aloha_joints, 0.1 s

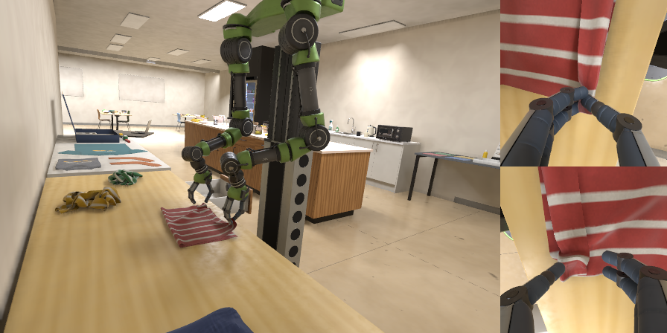R joints -16 -17 92 9 -108 17, 271 -154 853, 10 -1 -99, 99 -1 10, 49, tips 0 -34 145, 12 32 146, -12 33 147. L joints -25 -22 98 11 -101 24, 254 132 861, 21 0 -98, -98 1 -21, 0, tips 0 5 145, 12 -3 146, -12 -6 148. Torso joints 835. Base. Camera 784 1032 1309, -54 -81 -21, -84 54 7
[-0.428, -0.388, 1.710, 0.195, -1.769, 0.415, 0.00, 0.000, 0.005, 0.145, 0.012, -0.003, 0.146, -0.012, -0.006, 0.148, -0.278, -0.294, 1.604, 0.163, -1.884, 0.293, 0.39, 0.000, -0.034, 0.145, 0.012, 0.032, 0.146, -0.012, 0.033, 0.147, 0.835, 0.000, 0.000, 0.000]

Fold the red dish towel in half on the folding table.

[-0.457, -0.434, 1.798, 0.181, -1.750, 0.447, 0.00, 0.000, -0.024, 0.127, 0.012, 0.017, 0.134, -0.012, 0.020, 0.134, -0.278, -0.295, 1.605, 0.164, -1.884, 0.293, 0.39, 0.000, -0.034, 0.145, 0.012, 0.032, 0.146, -0.012, 0.033, 0.147, 0.835, 0.000, 0.000, 0.000]
